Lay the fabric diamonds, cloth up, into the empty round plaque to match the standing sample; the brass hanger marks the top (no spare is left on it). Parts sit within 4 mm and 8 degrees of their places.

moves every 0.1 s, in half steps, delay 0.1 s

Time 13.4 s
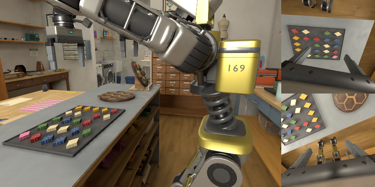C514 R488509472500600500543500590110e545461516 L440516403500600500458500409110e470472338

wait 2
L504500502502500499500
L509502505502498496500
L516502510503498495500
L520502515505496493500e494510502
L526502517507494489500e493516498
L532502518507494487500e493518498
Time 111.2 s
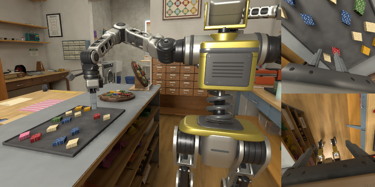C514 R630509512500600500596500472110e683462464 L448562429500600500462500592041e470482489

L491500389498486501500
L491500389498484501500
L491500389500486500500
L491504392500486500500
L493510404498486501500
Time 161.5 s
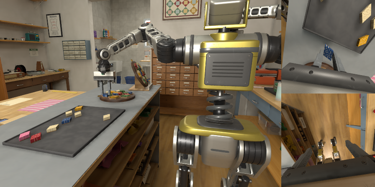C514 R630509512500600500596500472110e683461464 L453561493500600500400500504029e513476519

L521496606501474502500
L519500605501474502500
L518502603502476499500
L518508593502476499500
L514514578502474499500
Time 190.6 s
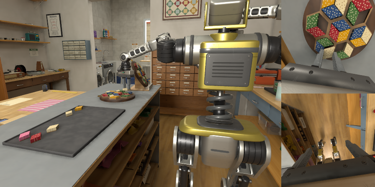C514 R630509512500600500596500472110e683462464 L475567553500600500422500562029e536488524

L498518501
L500516500
L502512499
L503508498
L502506496
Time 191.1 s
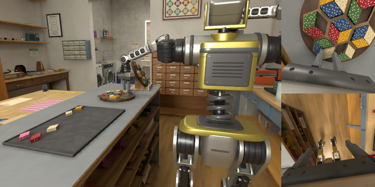C514 R630509512500600500596500472110e683462464 L475571553500600500422500563029e536490525

L500504497500500500510
L500502500500500500507
hold
hold
hold
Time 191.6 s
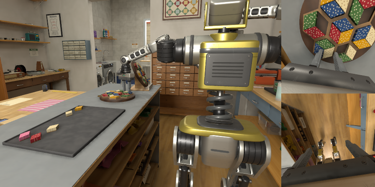C514 R630509512500600500596500472110e683462464 L475572553500600500422500563036e536490525

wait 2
L496482495500500500505
L493466485
L483464460500502500500
L473474434500504500500
L463484415500504500500
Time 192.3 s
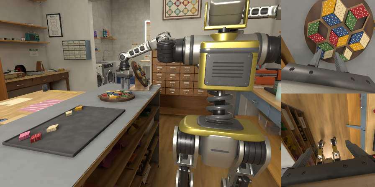C514 R630509512500600500596500472110e683462464 L471565545500600500423500564041e536485524

L457490404500504500500
L456494400500506500500
L455498398
L455498398498504501500
L455498398498506501500e442482488
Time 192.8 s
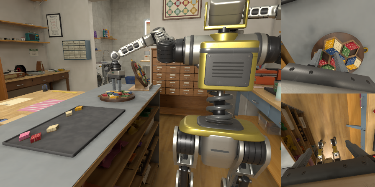C514 R630509512500600500596500472110e683462464 L459563518500600501426500567041e525480522

L456498397
L458500398499504498500
L456498400500504500500
L456498400500506500500
L456498397
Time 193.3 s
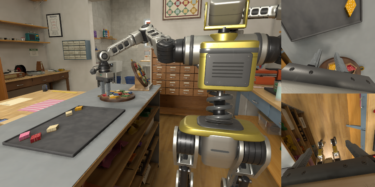C514 R630509512500600500596500472110e683462464 L447563491500600501429500570041e507476517

L455498398498504501500
L455498398498506501500
L456498400
L456498400500504500500
L456498400500504500500
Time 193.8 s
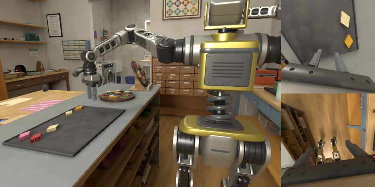C514 R630509512500600500596500472110e683462464 L435562464500600500432500573041e486479506

L455500398498504501500
L455498398498504501500
L456498400500504500500
L456498400500506500500
L455502398
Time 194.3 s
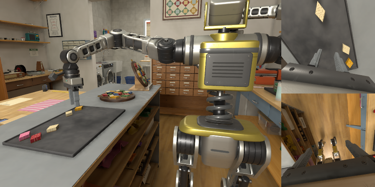C514 R630509512500600500596500472110e683462464 L423562437501600500435500576041e468488489

L456504400500504503500
L462510410500504503500
L469516425500506500500
L476522447
L484528467500504503500
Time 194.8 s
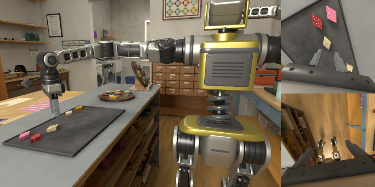C514 R630509512500600500596500472110e683462464 L413565415501600500439500579041e459501470

L493524485
L498516497
L500508500
hold
L500500500
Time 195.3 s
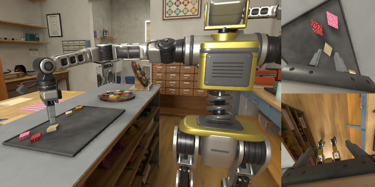C514 R630509512500600500596500472110e683462464 L412569413500600500440500580041e458503467

L498500501500502500500
hold
hold
L500514500
L499528498
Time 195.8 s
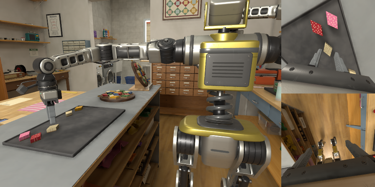C514 R630509512500600500596500472110e683462464 L412570413500600500440500580041e458503467

L499532498
L500526500500502500493
L500514500
L500506500
hold
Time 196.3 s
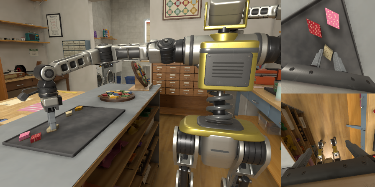C514 R630509512500600500596500472110e683462464 L412576413500600500441500581034e458504466

hold
L500500500500500500486
hold
L500496500
L500480500500498500500
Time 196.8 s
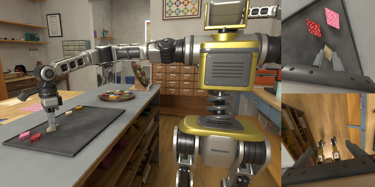C514 R630509512500600500596500472110e683462464 L412576413500600500441500581029e458504466

L502460503
L510450523500498500500
L522450547500496500500
L533462571499494498500
L541476587500494497500
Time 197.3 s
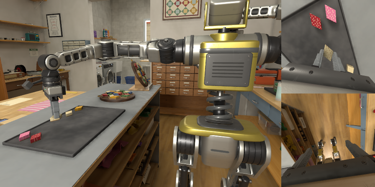C514 R630509512500600500596500472110e683462464 L416565422499600500438500579029e461496477

L545486595500494497500
L546492596500496500500
L546496596500496500500
L546496596499494498500
L544496598500494497500
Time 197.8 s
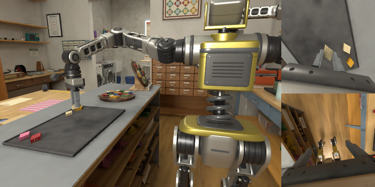C514 R630509512500600500596500472110e683462464 L429562447499600500434500575029e476481496

L544496598502496499500
L546498596500496500500
L546498596500494500500
L546496596502494499500
L544496598502494499500
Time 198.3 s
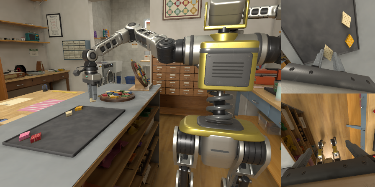C514 R630509512500600500596500472110e683462464 L441561473500600500431500572029e495475510

L544496598
L546496596500496500500
L546496596500494500500
L545498595502494499500
L544498598502496499500
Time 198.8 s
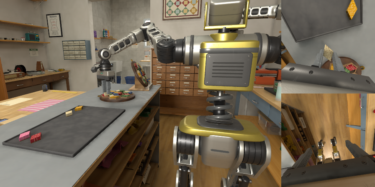C514 R630509512500600500596500472110e683462464 L454561499500600500427500569029e516475519

L544496598502496499500
L546498596500494500500
L545502595500494500500
L540508586500494500500
L533514571
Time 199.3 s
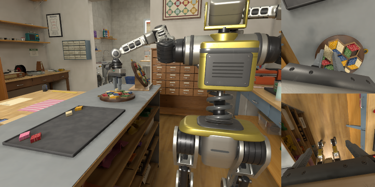C514 R630509512500600500596500472110e683462464 L466561524500600499424500565029e533479522

L521522549502496499500
L514528530502494499500
L506524513
L501516504
hold
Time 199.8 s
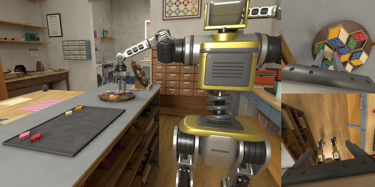C514 R630509512500600500596500472110e683462464 L469567532500600500422500562029e535483523

L500502500
hold
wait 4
L499506498
L496512498500498500500
L497516500
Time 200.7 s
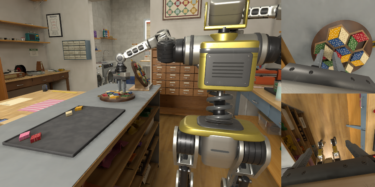C514 R630509512500600500596500472110e683462464 L469568532500600500422500562029e534484523

L500516500
L502512499
L503508500
L503508500
L502506499500500500510
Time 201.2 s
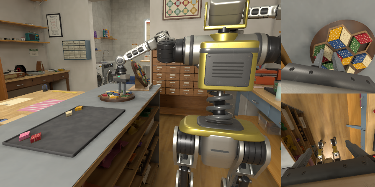C514 R630509512500600500596500472110e683462464 L469571532500600500421500562029e534486524

L500504500500500500507
hold
L500500500
hold
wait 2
L496482495500500500505
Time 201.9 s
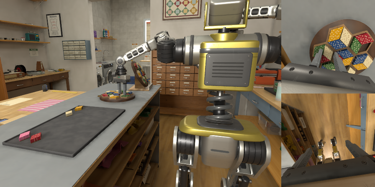C514 R630509512500600500596500472110e683462464 L469572532500600500421500562036e534486524

L489464486
L474464464
L457474442
L442484424500498500500e443480492
L434490414e430482489
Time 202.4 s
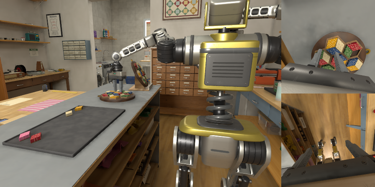C514 R630509512500600500596500472110e683462464 L461564520500600500421500561041e527480522

L432494408500498500500
L431496409
L432496411500498500500
L432496411
L431498409498498501500
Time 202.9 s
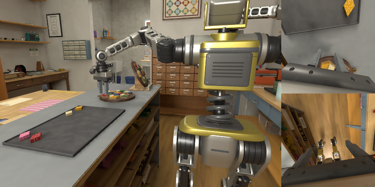C514 R630509512500600500596500472110e683461464 L442563496500600500420500560041e505480517

L431498409
L432496411500498500500
L432496411
L433500410
L435504411500498503500
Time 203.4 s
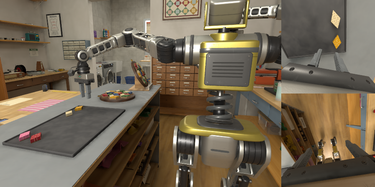C514 R630509512500600500596500472110e683462464 L423562472501600500420501559041e483484505

L439508420
L449514433500498500500
L463522453500498500500
L478526472
L490524487500498503500
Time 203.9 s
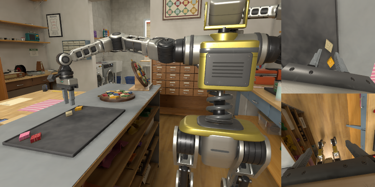C514 R630509512500600500596500472110e683461464 L411567456501600500419500558041e470490492

L498516497
L498508501
L500502500
hold
hold
hold
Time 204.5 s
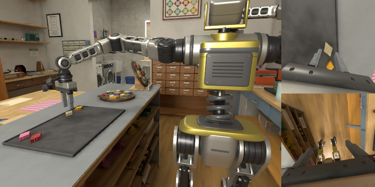C514 R630509512500600500596500472110e683461464 L411569456500600500418500557041e470491491

L499516498
L498530497
L498532497
L500526500500500500493
L502516499
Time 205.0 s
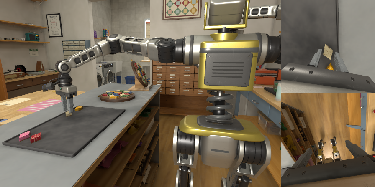C514 R630509512500600500596500472110e683461464 L411575456500600500418500557036e468492490

L502506499
L500502500
hold
L500500500500500500486
hold
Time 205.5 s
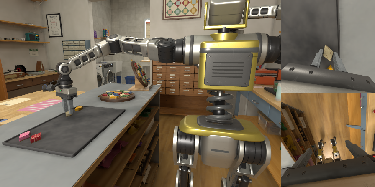C514 R630509512500600500596500472110e683461464 L411576455500600500418500557029e468493489

L500496500
L500480500500502500500
L502460506500508500500
L510450525500518500500
L518450552500526500500
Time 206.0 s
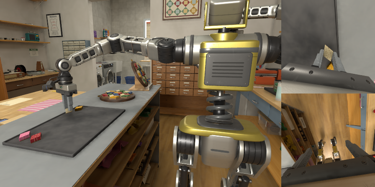C514 R630509512500600500596500472110e683461464 L412569457499600500422499563029e470490493

L527460578499530498500
L533474594499532498500
L535486602500532500500
L536490604500530500500
L538494605502530499500
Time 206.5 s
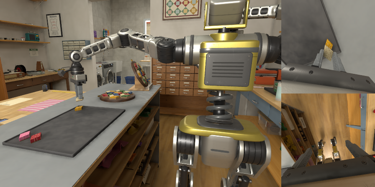C514 R630509512500600500596500472110e683461464 L420562482499600500443500582029e484483506

L538496605502530499500
L536496604500532500500
L536494604500532500500
L538494605500530500500
L538494605500530500500
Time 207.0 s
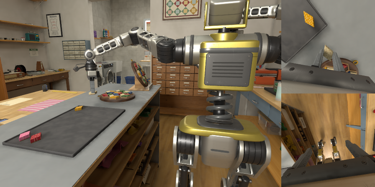C514 R630509512500600500596500472110e683461464 L431561510499600500469500595029e499481515

L536498604502530499500
L535500602502532499500
L532506592500532500500
L527512578500530500500
L518522555502530499500
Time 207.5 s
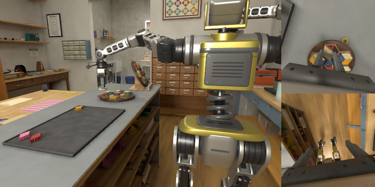C514 R630509512500600500596500472110e683461464 L440562535500600500497500600029e506484519

L512526534502530499500
L505524516500522500500
L501516504500512500500
L499508498
L499502498501502502500
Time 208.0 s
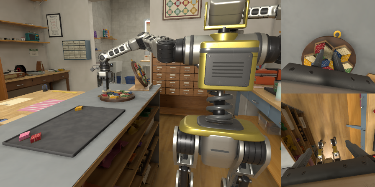C514 R630509512500600500596500472110e683461464 L441567540500600500514500599029e506487520

hold
L501498502500500500500
hold
hold
hold
hold
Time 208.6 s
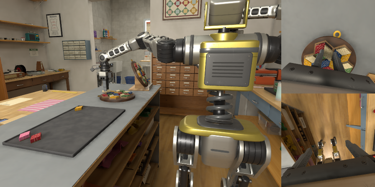C514 R630509512500600500596500472110e683461464 L441567540500600500515500599029e506487520

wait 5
L500508500
L498516501
L498520501
L498518501
L502512499
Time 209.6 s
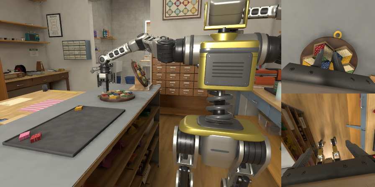C514 R630509512500600500596500472110e683461464 L441570540500600500515500599029e505489520

L503508498
L502504499
L502504499500500500510
L502504499500500500507
hold
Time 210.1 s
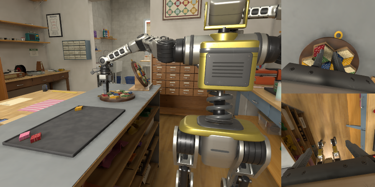C514 R630509512500600500596500472110e683461464 L441572540499600500515500599029e506490520

hold
hold
hold
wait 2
L498482494500502500505
L495464484500506500500
